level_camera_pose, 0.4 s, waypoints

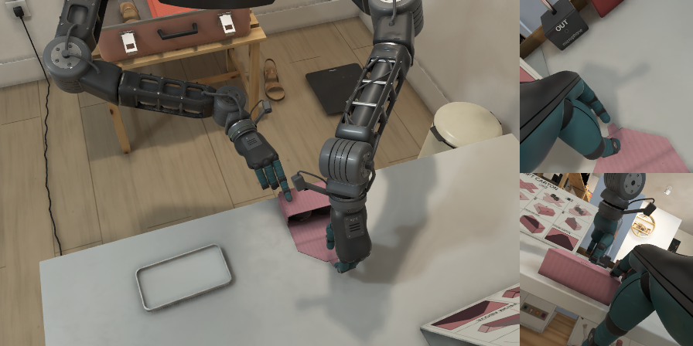R 56 870 618, 39 75 -53, 23 -64 -73, 68, tips 15 -9 124, 15 106 124, 6 44 74, -10 40 66. L 158 857 455, -6 98 19, -29 -20 93, 15, tips 15 -26 125, 15 -67 125, 6 -44 74, -10 -40 66. Base. Camera 1723, 1 80 61, 100 -1 0
R514718404539575447523436427068t500500500i500500500m500500500r500500500 L539714364494598519471480593015t500500500i500500500m500500500r500500500 B500500500

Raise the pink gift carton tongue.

R514720405539577449524438425054i499490502m500499499 L539717366493598519471480593014t500501500
